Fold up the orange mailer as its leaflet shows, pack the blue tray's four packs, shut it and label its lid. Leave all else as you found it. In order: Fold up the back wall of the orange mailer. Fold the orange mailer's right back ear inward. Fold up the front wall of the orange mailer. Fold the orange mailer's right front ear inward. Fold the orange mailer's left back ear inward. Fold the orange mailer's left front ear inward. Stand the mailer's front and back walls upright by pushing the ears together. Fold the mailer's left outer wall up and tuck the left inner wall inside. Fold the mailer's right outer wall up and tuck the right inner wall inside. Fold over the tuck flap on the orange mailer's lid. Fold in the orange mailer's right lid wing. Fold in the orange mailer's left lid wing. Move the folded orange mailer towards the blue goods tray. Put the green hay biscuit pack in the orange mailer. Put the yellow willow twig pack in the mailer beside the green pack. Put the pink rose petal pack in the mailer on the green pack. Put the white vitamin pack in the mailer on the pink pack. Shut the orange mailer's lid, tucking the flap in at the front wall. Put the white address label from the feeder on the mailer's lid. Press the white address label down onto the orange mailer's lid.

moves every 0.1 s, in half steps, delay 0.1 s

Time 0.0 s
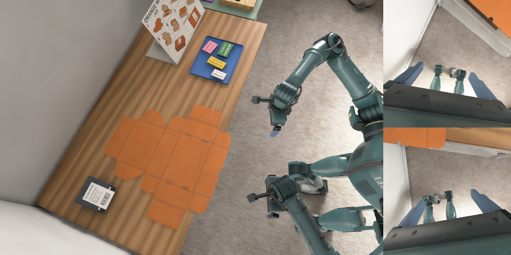C566 R565744360500600501503499600110e615701416 L556751287499600501503499600110e594709222

hold
R500496500 L500496500
R500486500e500486500 L500486500e500486500
R500470500e500468500 L500470500e500468500
R500456500e500456500 L500456500e500456500
R500448500e500454498 L500448500e500452502
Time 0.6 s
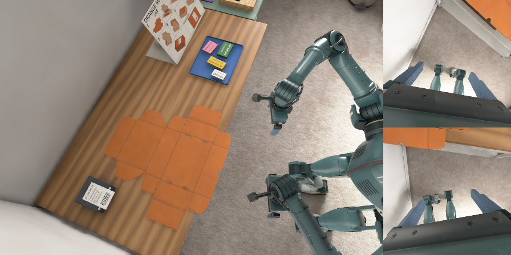C566 R565739360500600501503499600110e615698415 L556746287499600501503499600110e594706222

R500448500e500454498 L500448500e500454502
R500452500e500454498 L500452500e500456500
R500456500e500456500 L500458500e500458500
R500460500e500458500 L500460500e500458500
R500458500e500460500 L500458500e500458500
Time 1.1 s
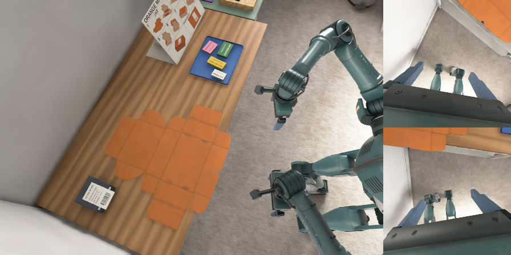C566 R565725360500600501503499600110e615683415 L556733287499600501503499600110e594691222

R500460500e500460500 L500460500e500458500
R500460500e500460500 L500460500e500460500
R500462500e500460500 L500462500e500462500
R500464500e500462502 L500464500e500462498
R500472500e499464504 L500472500e499464496
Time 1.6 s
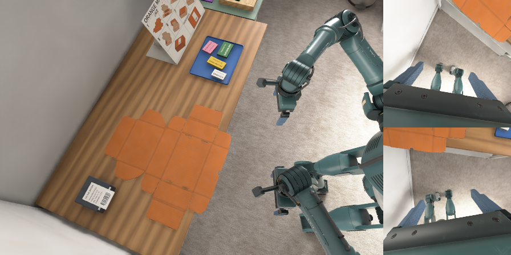C566 R565715360500600501503499600110e615673415 L556722287499600501503499600110e594681222

R500486500e501478504
L500498500
hold
hold
hold
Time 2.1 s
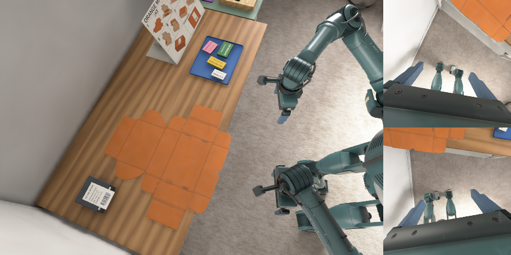C566 R565713360500600501503499600110e615670416 L556720287499600501503499600110e594678222

hold
B505499497
B514498490
B526495482
B538493474
B549491468
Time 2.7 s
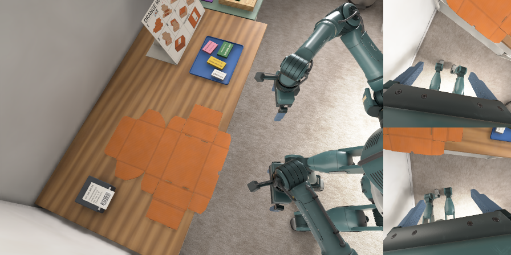C566 R560713365500600501507499600110e611670420 L549720292499600501507499600110e581678228

B556490462
B561488459
B564487456
B565487456
B563487456
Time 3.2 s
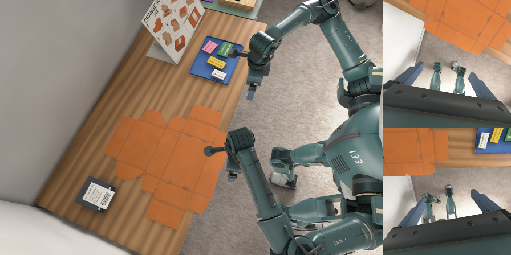C566 R541713387500600501520499598110e599670433 L520720316499600501520499598110e547678246

B559488459
B553489463
B546491469
B536494475
B525496483
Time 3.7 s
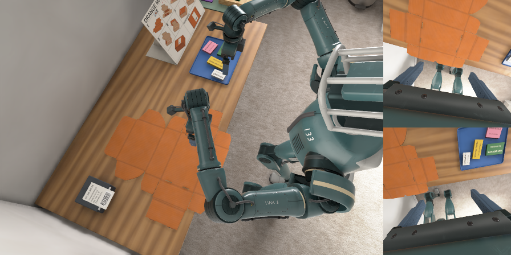C566 R524713414501600500534500594110e588670451 L493720346500600501534500594110e509678273

B512498491
hold
hold
hold
hold
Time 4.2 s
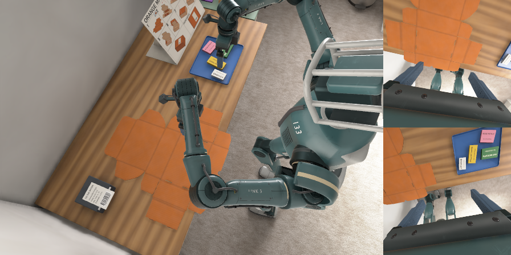C566 R521713420500600500537499593110e586670455 L488720353499600501537500593110e501678280

hold
hold
hold
E510504
E534513
E561524
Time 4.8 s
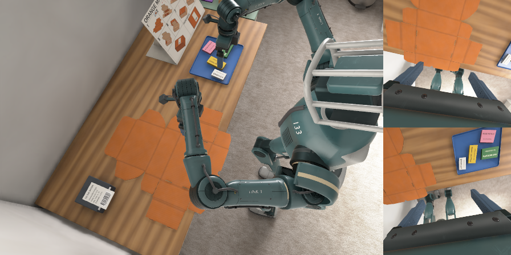C566 R521713420500600500537499593110e586670455 L488720353499600501537499593110e501678280

E577530
E571528
E547518
hold
hold
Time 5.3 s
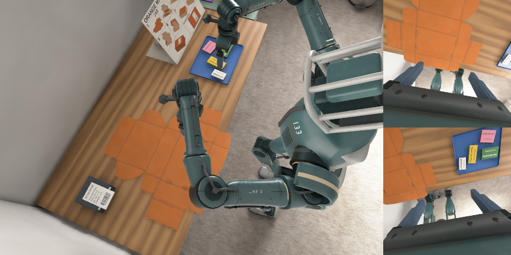C566 R521713420500600500537499593110e586670455 L488720353499600501537499593110e501678280

hold
hold
hold
hold
R511532496487522484496 L513504516508506488500
R525566490476546468491 L526510532518514476500
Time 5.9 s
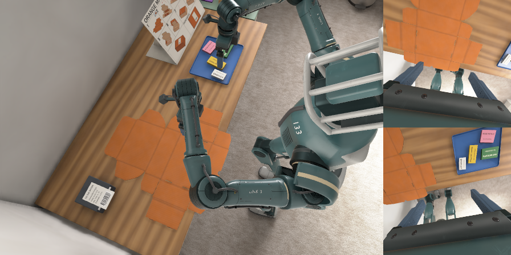C566 R522715419504600497542501591106e586671456 L489720355502600503538496592110e501679280

R528584477468564457500 L531516539525518469500
R525580461465574453495e488544514 L533518539526520465500
R518570444465578451500e488540510 L535514534530520464500
R507558436469580453495 L532510533534518463500
R494544430471580452500 L527504526536516465500
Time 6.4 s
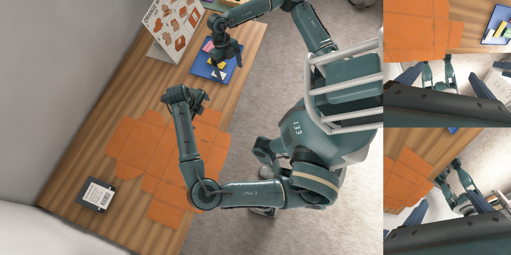C566 R527734410528588461586496552092e583680458 L496724363531592522547465581110e498688280

R480532424473580452495 L524498520539516467500
R465520421473578452500e484526499 L519490515541514470500
R455510419473578450495e481522495 L516486507544512472500
R443500419472578448500e479522494 L508482497544510476500
R431492421470578446494e481520493 L504478489547510479500
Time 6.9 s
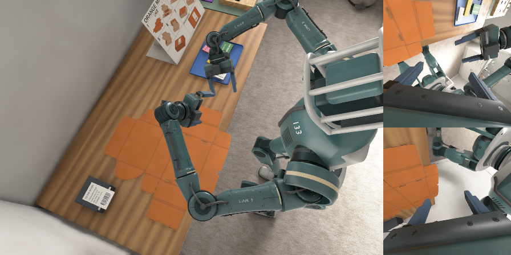C566 R519740389519561423590458488081e578689459 L502722367559566546541426554110e497703275

R422482427468578445500 L498474480548508485500
R415474432465576443495 L495474470549504489500
R412470443463572442500 L491474461548502495500e519538446
R410466451461570442495 L492476453545502502500e524526439
R410466461459568440500 L492478446542500509500e528526438
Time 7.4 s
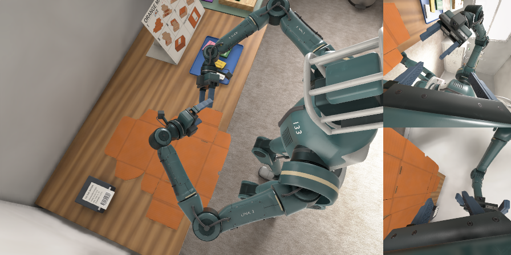C566 R498735371484534407535414462066e572694456 L500715360567536566535408514110e500715263

R409468470456566439495 L497480440539500513500e531520435
R413472479452562437500 L503486437534500518500e535514435
R419474488450558438495 L507490436529500523500
R424480497448556438500 L515498436522502531500
R431486502446554439495 L521506435517502536500
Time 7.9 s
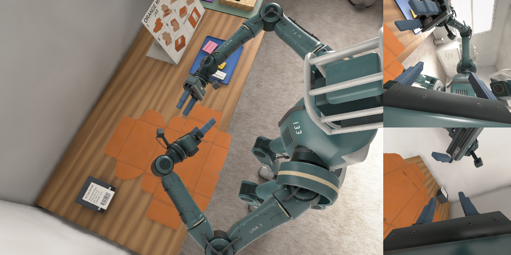C566 R475728365446518418467406501055e566697452 L501711343562524575551415486110e509720246

R439494509444550437500 L528518438509506539500
R447500512442548437495 L530528440502508542500
R452508517440546436500 L533542443494510546500
R463516519440544436494 L529554448486512545500
R470520524438542436500 L520566454479512540500
